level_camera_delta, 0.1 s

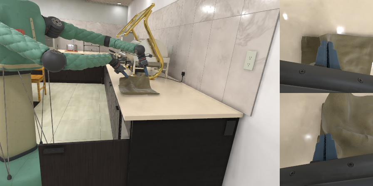R -93 276 1463, 62 68 40, 56 -2 -83, 2. L 79 248 1496, 36 93 5, 24 -4 -97, 2. Camera 1248, 2 28 96, 100 -8 0

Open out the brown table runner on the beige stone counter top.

R508484469499503499498 L509492472503500500503
